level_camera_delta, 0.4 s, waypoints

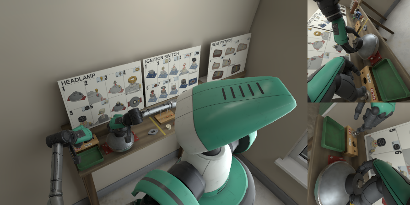R -141 799 726, 6 91 41, -99 1 13, 55, tips 14 10 124, 24 80 126, 7 81 126, -10 43 56, -22 42 51. L -291 773 616, -27 90 33, -72 4 -70, 18, tips 15 -24 124, 15 -70 126, 7 -43 74, -10 -40 66, -22 -39 59. Base. Camera 901, 3 63 77, 100 -5 0

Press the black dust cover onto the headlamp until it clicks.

R506468504499501500512t500492500i499509500m500509500r500499502l500499503 L500500500500500500499t500500500i500500500m500500500r500500500l500500500 B500500500
